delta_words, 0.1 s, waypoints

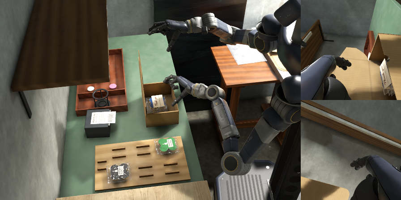R 3 873 1309, -71 63 -31, -69 -72 11, 96, tips 15 -12 123, 23 106 124, 6 106 125, -10 40 66, -21 39 60. L 44 1083 1195, -81 58 4, 23 37 -90, 96, tips 15 13 123, 24 -106 124, 6 -106 125, -10 -40 66, -21 -39 60. Base. Camera 1250, -3 69 73, 100 4 0

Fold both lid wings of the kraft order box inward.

R left 2 down 1 near 23 tipaway 2 ccw 6 tipright 2t500500500i500500500r500499501l500500500 L near 1 close 1t500500500i499500500m500500500r500500500l500500500 B500500500
